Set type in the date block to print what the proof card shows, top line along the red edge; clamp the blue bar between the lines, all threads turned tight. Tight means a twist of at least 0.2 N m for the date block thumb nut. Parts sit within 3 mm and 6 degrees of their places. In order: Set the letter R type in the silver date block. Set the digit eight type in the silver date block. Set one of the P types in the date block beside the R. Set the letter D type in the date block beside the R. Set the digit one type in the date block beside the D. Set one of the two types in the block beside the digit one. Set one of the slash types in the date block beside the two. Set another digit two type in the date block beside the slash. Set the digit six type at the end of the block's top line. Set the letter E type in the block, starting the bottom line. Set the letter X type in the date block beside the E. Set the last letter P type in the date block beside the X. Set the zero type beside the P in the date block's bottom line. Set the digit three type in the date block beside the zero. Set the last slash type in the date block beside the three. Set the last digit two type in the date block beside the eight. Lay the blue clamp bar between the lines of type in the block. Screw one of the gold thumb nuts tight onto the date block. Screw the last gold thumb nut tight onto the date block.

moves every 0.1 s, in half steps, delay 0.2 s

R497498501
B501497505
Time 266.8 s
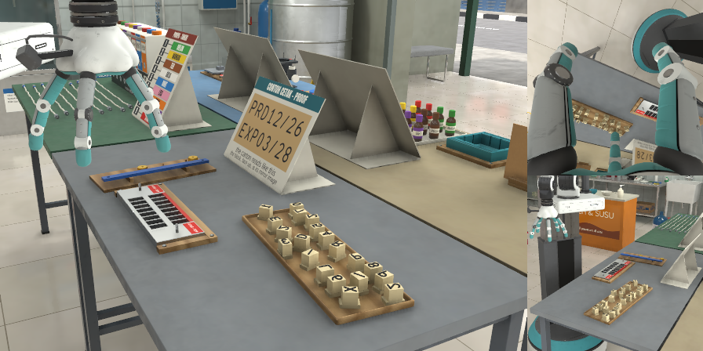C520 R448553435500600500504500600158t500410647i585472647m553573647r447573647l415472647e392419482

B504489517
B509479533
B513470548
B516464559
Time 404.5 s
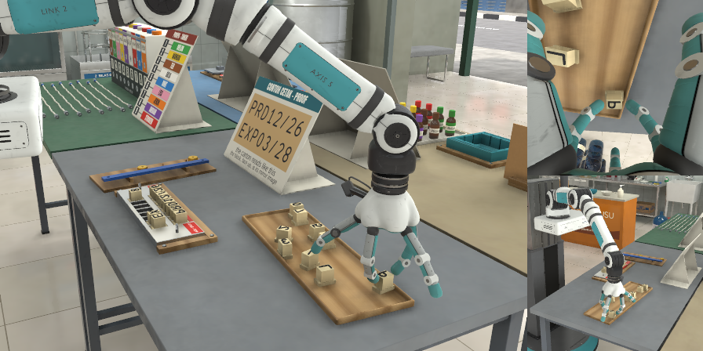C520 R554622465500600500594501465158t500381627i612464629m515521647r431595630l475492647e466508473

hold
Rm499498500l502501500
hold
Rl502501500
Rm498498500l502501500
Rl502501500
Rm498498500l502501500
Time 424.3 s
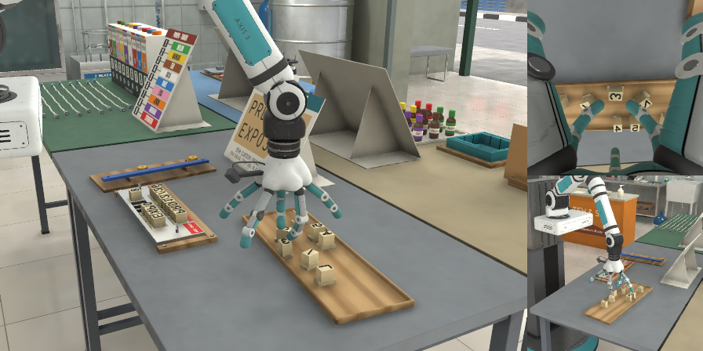C520 R512616494500600500558500581158t500381627i612464629m515521647r431595630l475492647e451472488

R498498499498500499500
hold
hold
hold
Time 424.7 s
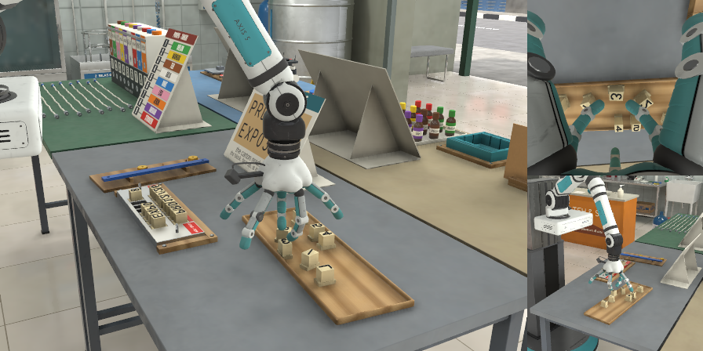C520 R512616494500600500558500581158t500381627i612464629m515521647r431595630l475492647e451471488

hold
R497498501
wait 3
R497516501
R496532502500502500500
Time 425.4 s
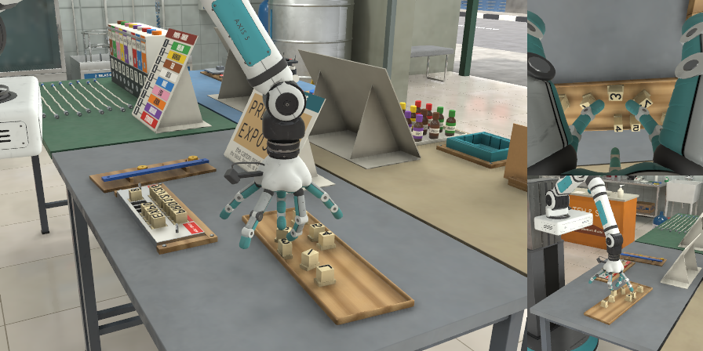C520 R512616494500600500558500581158t500381627i612464629m515521647r431595630l475492647e451471488

R496530502
R498518499
R498508499
hold
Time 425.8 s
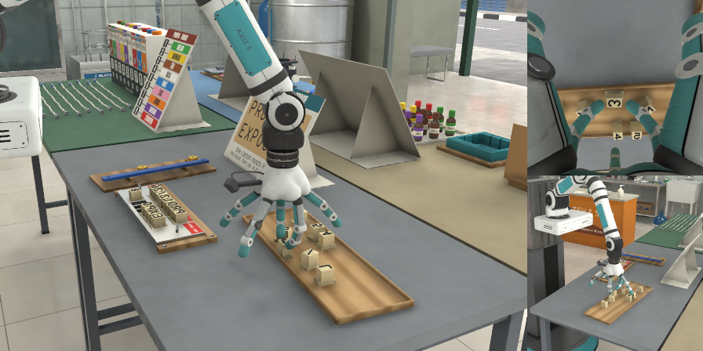C520 R511621495500600500559500581158t500381627i612464629m515521647r431595630l475492647e453475489

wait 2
Rm499498500l502501500
hold
Rl502501500
Rm498498500l502501500
Rl502501500
Rm498498500l502501500
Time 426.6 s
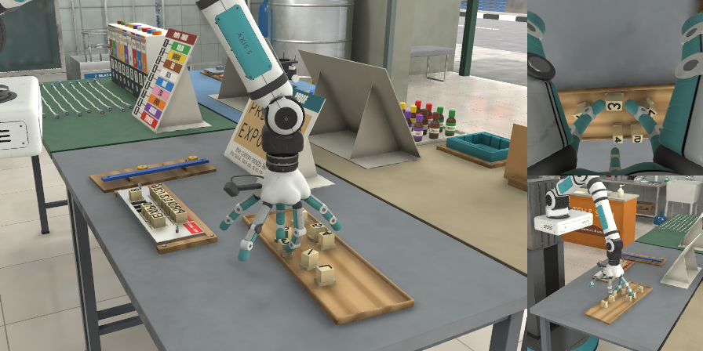C520 R511622495500600500559500581157t500381627i612464629m514519647r431595630l477493647e454475489

Rm499498500l502500500
Rm499498500l502500500
Rm499498500l502500500
Rl502501500
Rm498498500l502501500
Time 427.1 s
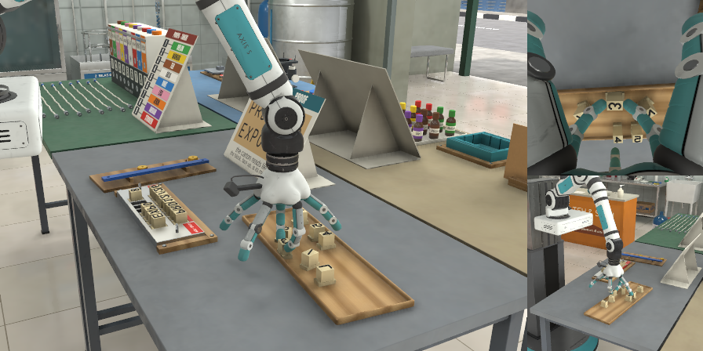C520 R511622495500600500559500581155t500381627i612464629m512517647r431595630l479493647e454475489

Rl502501500
hold
hold
R498498499l502501500
R498486499
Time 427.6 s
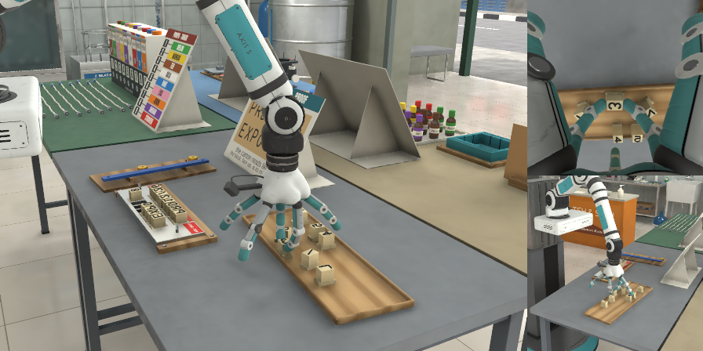C520 R511622495500600500559500581155t500381627i612464629m512516648r431595630l480493648e454475489

R498472499
R498454499
R494444501
R477448513500506500500
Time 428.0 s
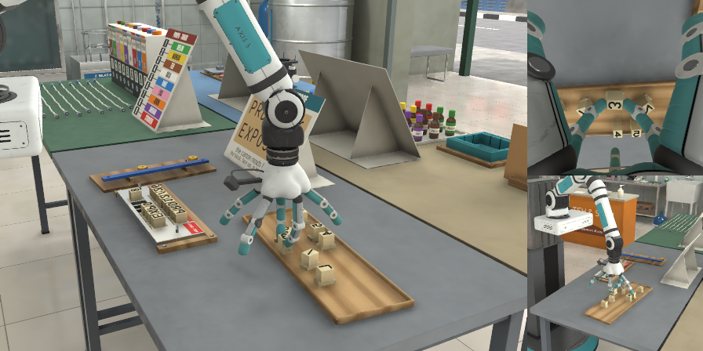C520 R511617495500600500559500581155t500381627i612464629m512516648r431595630l480493649e451472488

R455462530500514500500
R429476548500526500500
R411486560500536500500
R401492563501544503500
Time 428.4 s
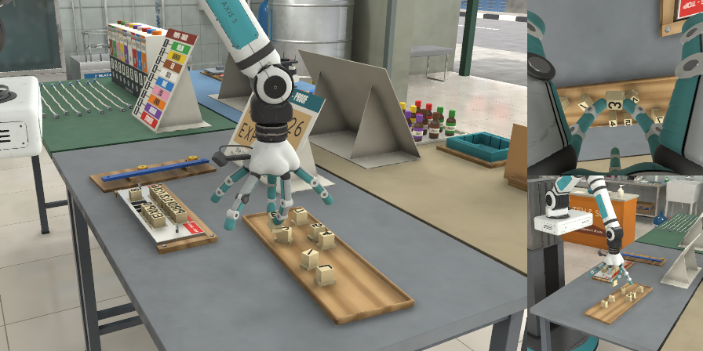C520 R502608501501600500567500574155t500381627i612464629m512516648r431595630l480493649e443463491

R401496563501550503500
R401500563501552503500
R400500565502552501500
R400498565502554501500
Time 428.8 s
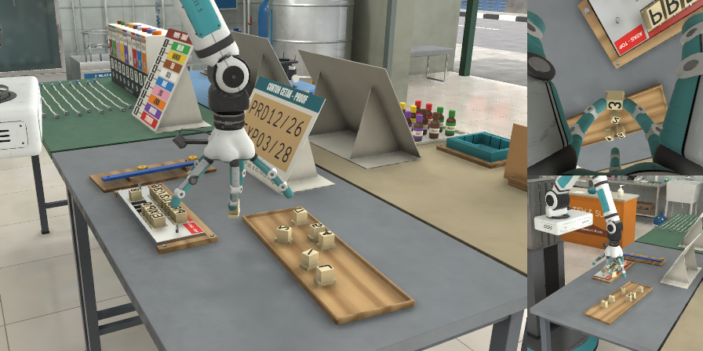C520 R481607515499600499589501545155t500381627i612464629m512516648r431595630l480493649e434456499

R401498563501554503500
R401498563501554503500
R403500565502554501500
R405502561502554501500
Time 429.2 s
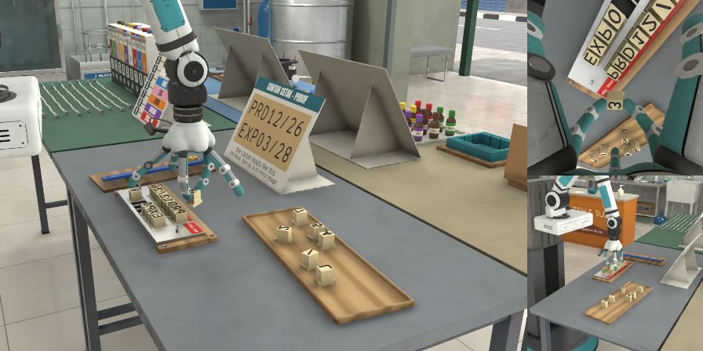C520 R459607530499600499600501506155t500381627i612464629m512516648r431595630l480493649e424452508

R410504557502552501500
R426506549502544504500
R444510537502536504500
R465514522502526501500
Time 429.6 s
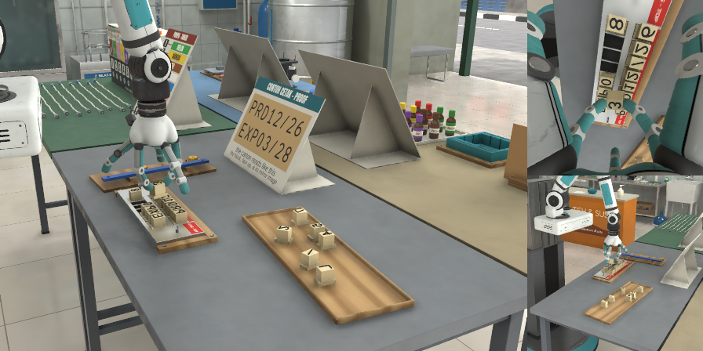C520 R440608542498600500595501468155t500381627i612464629m512516648r431595630l480493649e415451516

R480514511502516501500
R493508503
R498502499
hold
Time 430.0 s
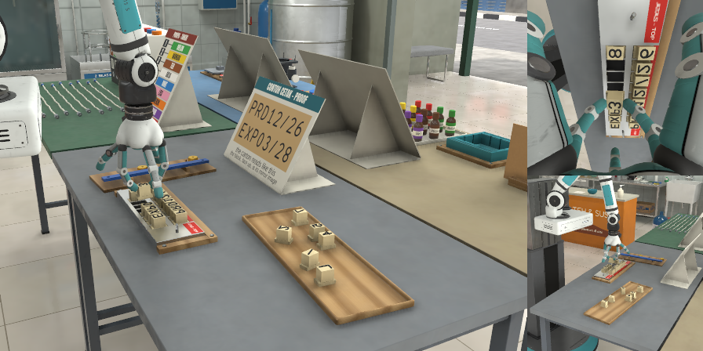C520 R435611546498600501590502456155t500381627i612464629m512516648r431595630l480493649e415452520

hold
hold
R499512497499500502500
R499526497
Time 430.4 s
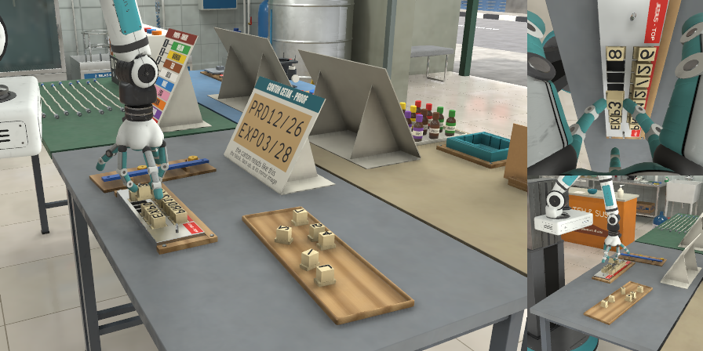C520 R435612546497600501590503456155t500381627i612464629m512516648r431595630l480493649e415452520

R500530500499500502500
R498524499
R499518497
R499512497
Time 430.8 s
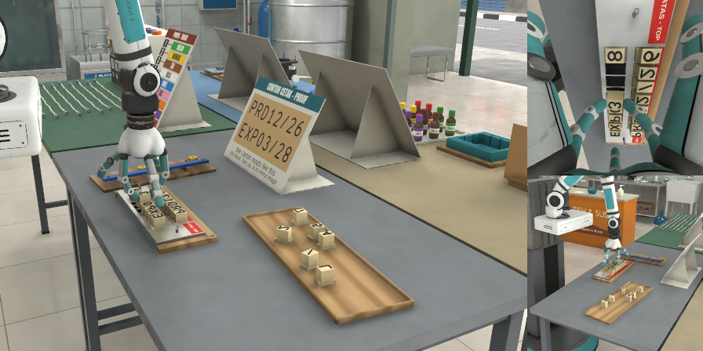C520 R435617546496600500590503456155t500381627i612464629m512516648r431595630l480493649e419457525

R499510497
R498508499
hold
R499500497
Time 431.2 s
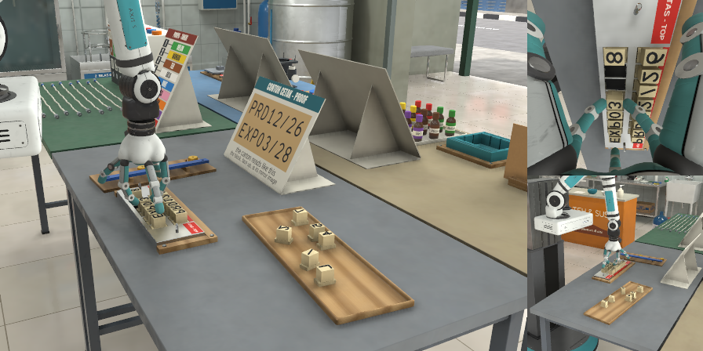C520 R435620546496600500590503456155t500381627i612464629m512516648r431595630l480493649e420459526

hold
hold
hold
hold
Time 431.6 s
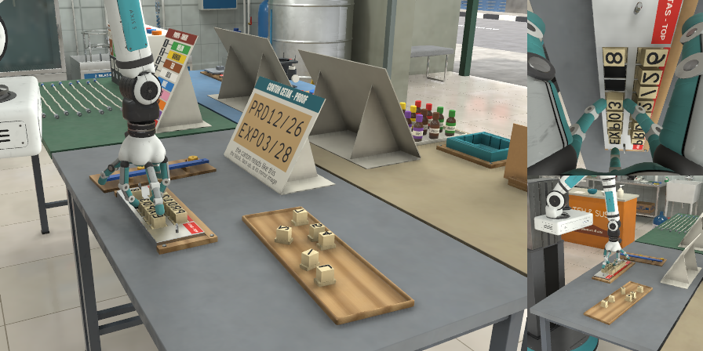C520 R435620546496600500590503456155t500381627i612464629m512516648r431595630l480493649e420459526

hold
R498498496
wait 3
Rm501502500l498499500
hold
Rl498499500
Rm502502500l498500500
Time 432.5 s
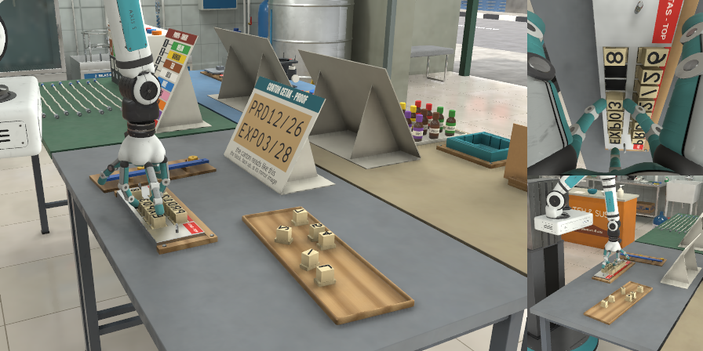C520 R435620546496600500590503456155t500381627i612464629m512517648r431595630l479493649e420459526

Rl498500500
Rm502502500l498500500
Rl498499500
Rm501502500l498499500
Rm501502500
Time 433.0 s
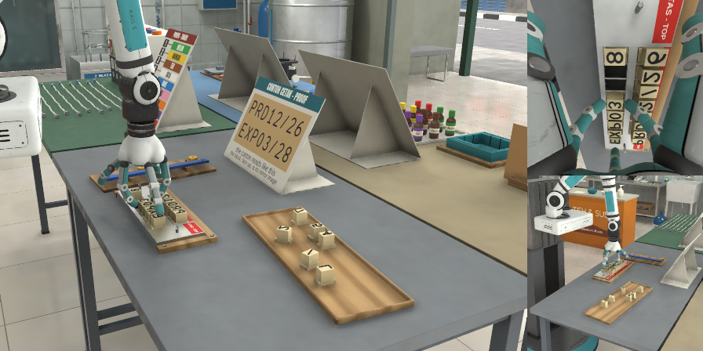C520 R435620546496600500590503456157t500381627i612464629m514519647r431595630l476492649e420459526

hold
Rm501502500l500500499
Rm501502500
R499498497
R499486497m502503500
R503472495m503503501
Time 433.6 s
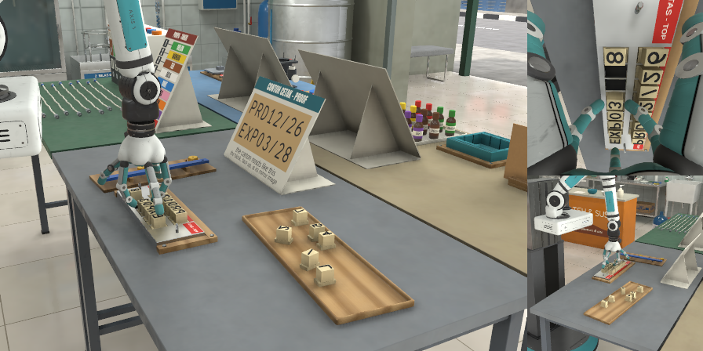C520 R435620546496600500590503456157t500381627i612464629m514520646r431595630l475492648e420459526

R517464485m501501501
R539464471500498500500l500500499
R566472453500496500500m499499500
R586482438500496500500
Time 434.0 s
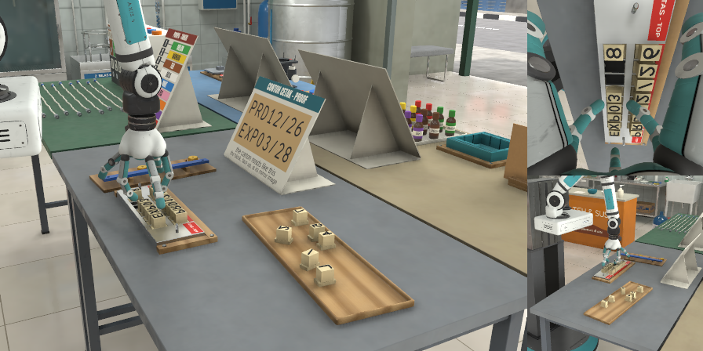C520 R438615544496600500590503456158t500381627i612464629m516522647r431595630l475492648e419454520

R596492430499494497500
R600498428499492497500
R600498428499492497500
R600498428499492497500
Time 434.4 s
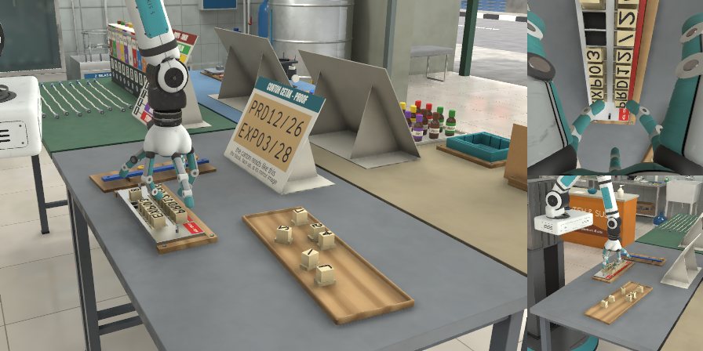C520 R460612529497600500592503461158t500381627i612464629m515521647r431595630l475492647e428455509

R599500429499492497500
R602500429499492497500
R600500428498492499500
R600498428498492499500
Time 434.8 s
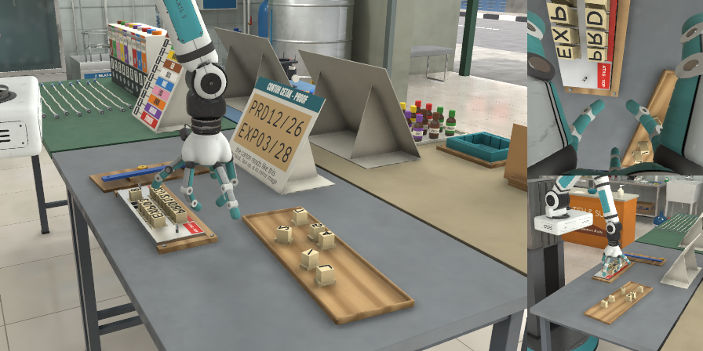C520 R479611516498600501594503465158t500381627i612464629m515521647r431595630l475492647e438459499

R599498429498492496500
R599500429498492496500
R595502432499492497500
R590504435501494498500
